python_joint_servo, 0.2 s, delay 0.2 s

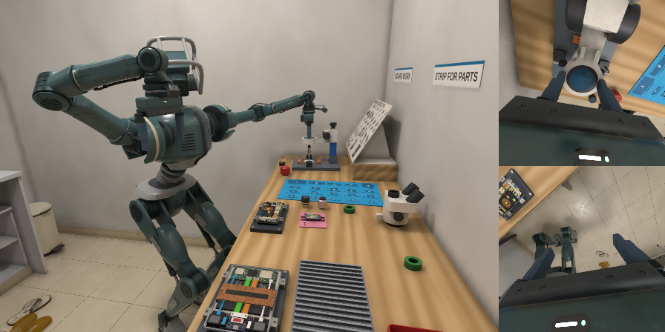R joints -2 126 28 106 -48 100 -150, 336 -343 332, 0 0 -100, 0 -100 0, 110. L joints 98 90 -81 79 -94 106 -169, 352 618 175, 2 1 -100, 39 -92 -1, 60. Torso joints 264. Base. Camera 965 -847 484, -55 79 -29, 83 56 -5
right.servo_j([-0.037, 2.191, 0.487, 1.856, -0.843, 1.742, -2.622])
right.gripper.move(0.110)
left.servo_j([1.716, 1.564, -1.410, 1.374, -1.643, 1.851, -2.946])
left.gripper.move(0.060)
torso.move(0.264)
base.move(0.000, 0.000, 0.000)

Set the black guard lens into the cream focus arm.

left.servo_j([1.722, 1.558, -1.401, 1.371, -1.648, 1.867, -2.946])
left.gripper.move(0.071)
